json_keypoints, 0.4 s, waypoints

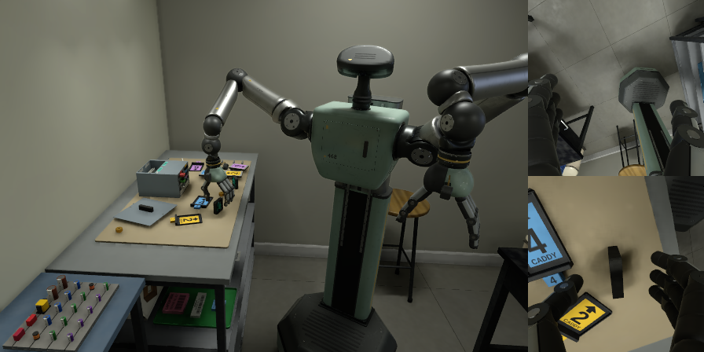R 276 -485 68, -2 9 -100, -19 98 9, 80, tips 0 -49 145, 23 48 147, 0 48 147, -23 48 147. L 495 341 330, 0 0 -100, 0 -100 0, 126, tips 0 76 145, 23 -74 147, 0 -74 147, -23 -74 147. Base. Camera 1260 381 718, -77 -50 -39, -55 83 2
{"right": {"points": [278.4, -495.5, 187.4, 285.1, -533.9, 63.4, 266.3, -436.5, 72.2], "thumb": [0.0, -49.2, 145.3], "index": [23.0, 48.3, 146.6], "middle": [0.0, 48.2, 146.6], "ring": [-23.0, 48.1, 146.9]}, "left": {"points": [495.0, 341.4, 449.9, 494.7, 268.4, 329.9, 494.8, 414.5, 329.9], "thumb": [0.0, 75.7, 144.9], "index": [23.0, -74.1, 146.5], "middle": [0.0, -74.1, 146.5], "ring": [-23.0, -74.1, 146.5]}, "base": [0.0, 0.0, 0.000]}

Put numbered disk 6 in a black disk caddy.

{"right": {"points": [277.8, -497.4, 206.9, 284.8, -536.4, 82.8, 264.8, -437.5, 91.9], "thumb": [0.0, -50.0, 145.3], "index": [23.0, 48.6, 146.6], "middle": [0.0, 48.5, 146.6], "ring": [-23.0, 48.7, 146.8]}, "left": {"points": [495.1, 341.3, 449.9, 494.8, 268.1, 330.0, 494.9, 414.2, 329.9]}, "base": [-0.1, 0.0, 0.000]}
